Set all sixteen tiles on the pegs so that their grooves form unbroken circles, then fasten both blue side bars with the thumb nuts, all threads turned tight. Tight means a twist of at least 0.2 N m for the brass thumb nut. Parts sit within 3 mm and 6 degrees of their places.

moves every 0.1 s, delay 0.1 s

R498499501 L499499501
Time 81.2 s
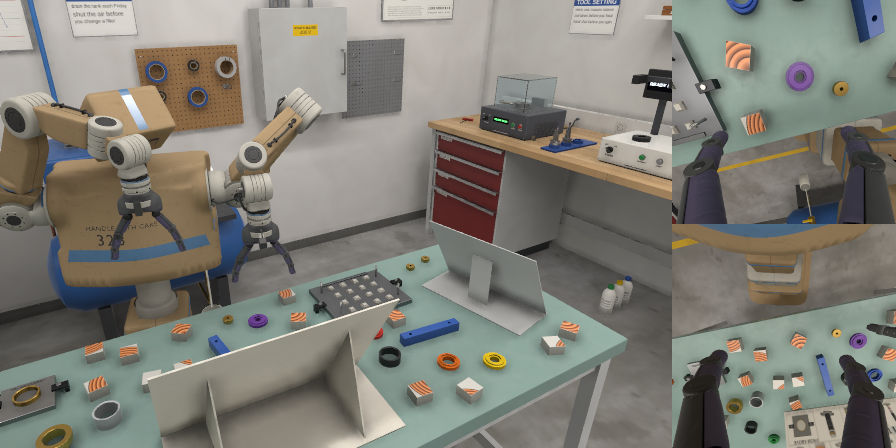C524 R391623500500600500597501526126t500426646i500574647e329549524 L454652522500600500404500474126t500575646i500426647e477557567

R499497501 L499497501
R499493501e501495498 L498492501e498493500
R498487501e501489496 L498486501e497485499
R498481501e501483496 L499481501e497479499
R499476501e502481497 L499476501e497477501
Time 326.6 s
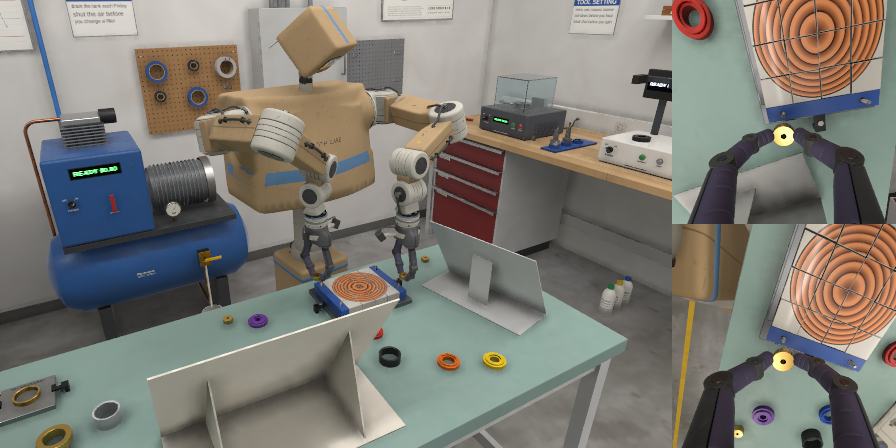C524 R488659530500600500573500432020t500481646i500517646e471555493 L546660532500600500463500593020t500518645i500482646e575566571

hold
R499498501
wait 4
R503501506 L494501499
R507502510 L489502498
R506503509 L489503499
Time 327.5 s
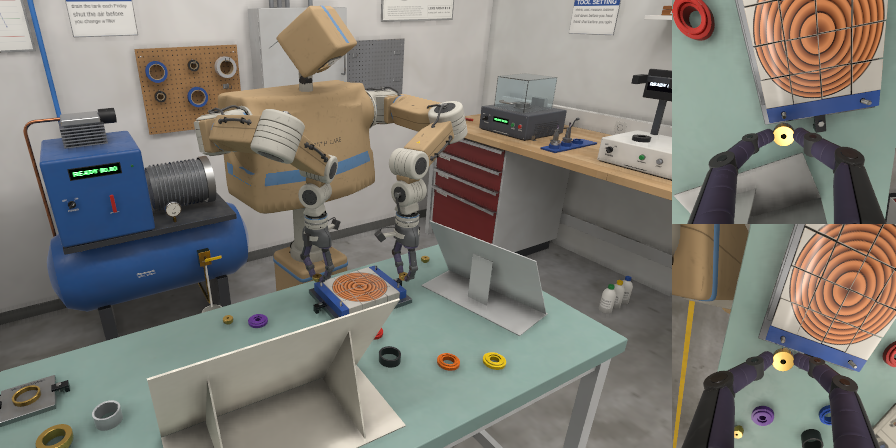C524 R489660532500600500573500432020t500481646i500517646e473556495 L544660532500600500463500593020t500518645i500482646e573567570

R504504506 L493504499
R502504504 L496504500
R500503502 L498503501
L500501501
hold
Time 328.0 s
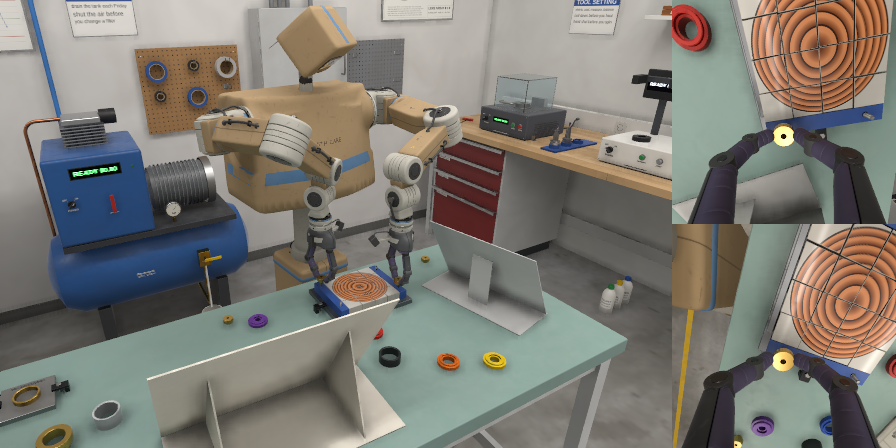C524 R490662533500600500573500432020t500481646i500517646e475558496 L542663531500600500463500593020t500518645i500482646e571569569

R500499501
hold
hold
R499499501
hold
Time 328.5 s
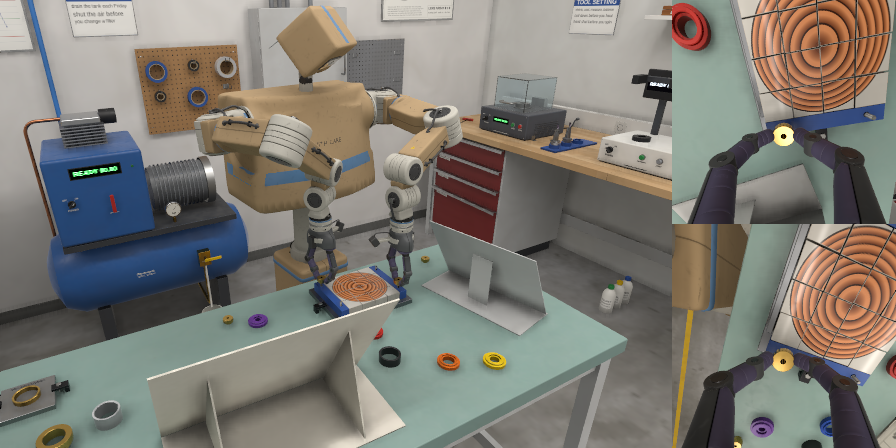C524 R491662533500600500573500432020t500481646i500517646e475558496 L542663531500600500463500593020t500518645i500482646e571569569

R499500501 L499500502
R499502501 L499502502
R500502501 L500503501
R500502501500502500500 L500502501500503500500e497499497
R499500501500514500500 L499500501500515500500e496493499
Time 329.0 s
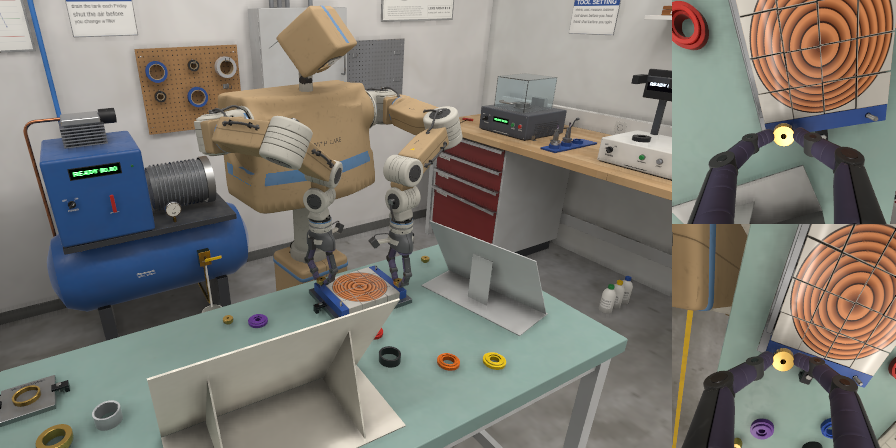C524 R491664533500600500573500432020t500481646i500517646e475560496 L542664531500600500464500593020t500518645i500482646e571569569

R499499501500529500500 L499499501500529500500
R499499501500544500500 L499499501500543500500
R499499500500553500500 L499499502500553500500
R499499500499556500500 L499499502499557500500
R499499500499558500500e498504498 L499499502500558500500e492486497
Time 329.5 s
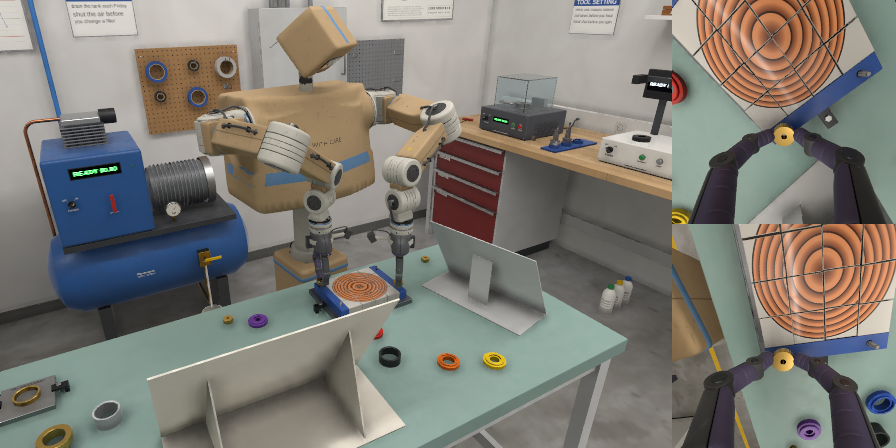C524 R490664533499600500501500400020t500481646i500517646e473563494 L542664531500600500543500590020t500518645i500482646e569564568

R499498501499560500500 L499499502500560500500
R498498501500559499500 L499499502500559500500e497496499
R498498501500560499500 L499499502500560500500e501501500
R499498501500558500500 L499499502500559500500e501503500
R499498501500558501500 L499499502500559500500e501503500
